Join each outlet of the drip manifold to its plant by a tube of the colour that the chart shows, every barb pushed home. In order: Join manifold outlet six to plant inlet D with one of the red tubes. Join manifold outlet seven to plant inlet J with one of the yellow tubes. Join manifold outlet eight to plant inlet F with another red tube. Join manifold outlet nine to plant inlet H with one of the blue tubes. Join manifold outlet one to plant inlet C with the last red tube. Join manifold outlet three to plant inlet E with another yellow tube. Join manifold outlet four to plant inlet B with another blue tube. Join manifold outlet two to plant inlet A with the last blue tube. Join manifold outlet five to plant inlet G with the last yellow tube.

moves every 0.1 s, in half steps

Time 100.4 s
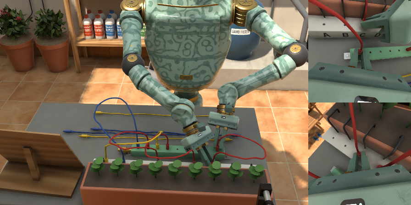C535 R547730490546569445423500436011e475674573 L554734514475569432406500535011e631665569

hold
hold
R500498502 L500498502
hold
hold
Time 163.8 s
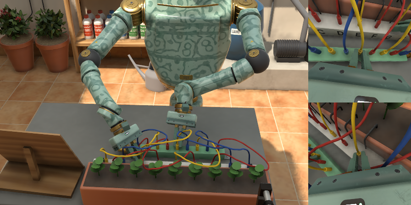C535 R483730495550571450429501430011e429675588 L515734517481571432403500526011e592665559

R500498502500500500513 L500498502500500500513
hold
hold
hold
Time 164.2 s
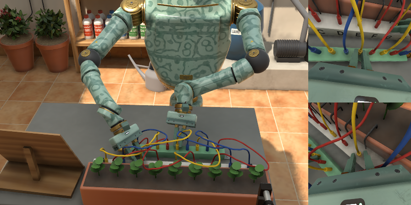C535 R483730495550571450429501430024e429675588 L515734517481571432403500526012e592665559

hold
hold
hold
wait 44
R495490507 L502494504
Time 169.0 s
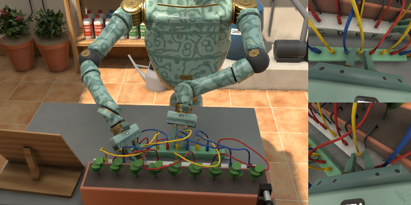C535 R483730495550571450429501430024e429675588 L515734518481571432403500526024e592665559

R487478513498500498500 L503486510498500500500
R474462525 L506476520
R465450535 L509470527498500500500
R456436546 L509464533
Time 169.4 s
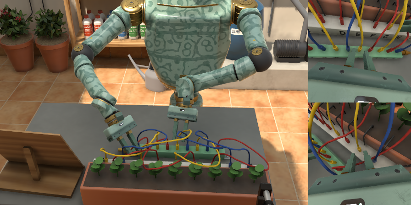C535 R477722500551570449429501430024e421672593 L517729522481570431404500526024e594664559

R451428553 L510460539
R447422555 L512458539e514472495
R445424555 L512462537502502498500e510472495
R449426553502498502500 L515468535505508493500
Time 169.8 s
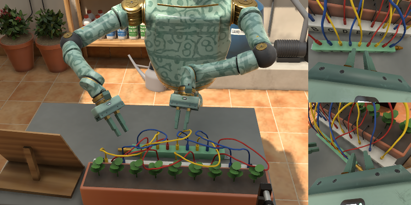C535 R466707512550570449429500430024e409664604 L519721530481571432404500528024e597659558

R451432551504496504500 L521472530509514487500
R460444546505492510500 L535474531510518483500
R470462543508490517500 L547476534514522479500
R478478544510488521500 L560478535516526478500
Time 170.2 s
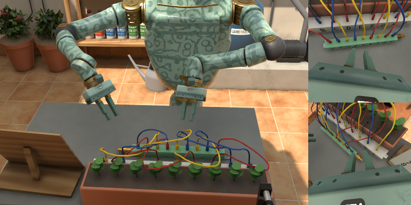C535 R458697521546576454432497427024e403657613 L527716536481578441409509541024e604651558

R480486546512486523500 L565482532516526476500
R482490548512486523500 L569484530516526476500
R483494550512486523500 L569484528518526476500
R485498552512484525500 L571486527518526476500
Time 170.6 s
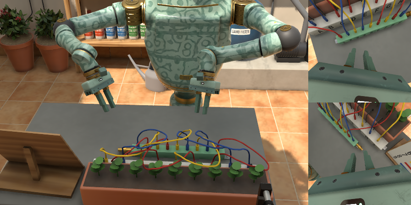C535 R454696531537586464440492420024e401653615 L541712542484587454421517559024e617643561

R485500552512484525500e497478506 L575488529516528476500e559464525
R487502551512486525500 L577490527516528476500
R487502553512486525500 L575490527518526476500
R487504553512486525500 L575492525518526476500
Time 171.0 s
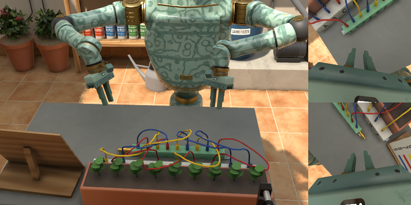C535 R451696542524594475450489414024e400649617 L556710548491594466437521575024e629637566

R487508553514484525500 L577490525516526476500
R487508555515484527500 L579490525516526476500
R489508555513484527500 L579492525516526476500
R489508553512486525500 L577492523516526476500
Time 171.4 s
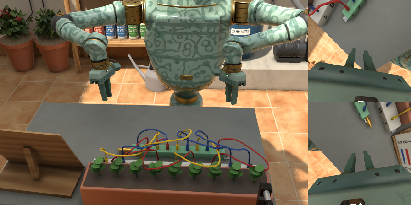C535 R449698553508598485462489408024e399647619 L572708553501597477456521587024e640634573

R487510553512486525500 L577492523518526476500
R487512553515484527500 L577492523518526476500
R489510553515484527500 L576492521516526476500
R491510551513484527500 L576492521516526476500
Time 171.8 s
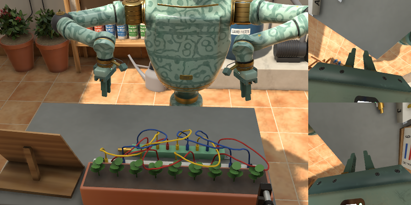C535 R447700564491599494473491404024e399647619 L588707557514598487477516596024e648633581

R491512551513486527500 L574492521516526474500
R491512549513486527500 L570494519516526474500
R490512547514484525500 L566494518516526476500
R494510541512486523500 L558494517516524478500
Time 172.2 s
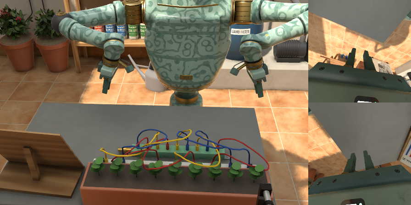C535 R445703574474596500485496401024e400646617 L602705561527596494497507600024e653632586

R495508533510488521500 L547494514514522481500
R496506522508490517500 L535496509510516483500
R497504514507494511500 L522496504507512487500
R497502508505498506500 L512498503
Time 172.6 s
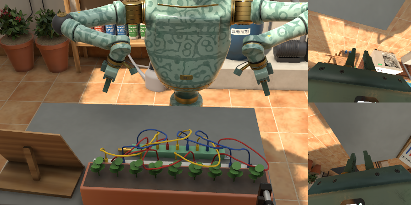C535 R444705578463593503491500400024e402645613 L608704563537593496509500600024e654632588

R498500504
hold
hold
hold
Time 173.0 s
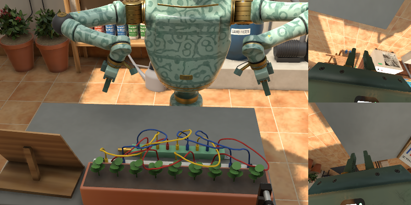C535 R444705578463593504491500400024e402645613 L609704563537593497509500600024e654632588

hold
hold
hold
hold
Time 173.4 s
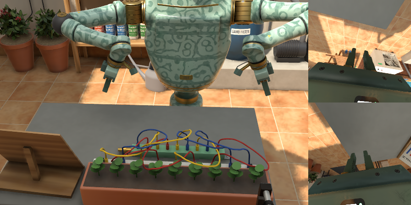C535 R444705578463593504491500400024e402645613 L609704563537593497509500600024e654632588

done
